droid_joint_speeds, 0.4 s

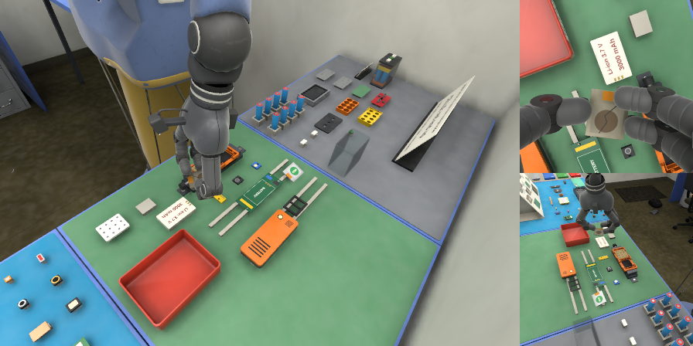R joints 128 38 -127 126 -76 21 4, 588 -264 916, -10 -18 -98, -97 26 5, 23, tips 0 -24 159, 15 15 158, -15 27 162. Torso joints 558. Camera 908 -417 1325, -47 47 -75, 64 76 8

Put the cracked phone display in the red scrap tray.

[-0.12, 0.21, -0.19, -0.50, -0.04, 0.02, 0.33, 0.95, 0.000, 0.000, 0.000, 0.000, 0.000, 0.000, 0.000, 0.000, 0.000, 0.002]
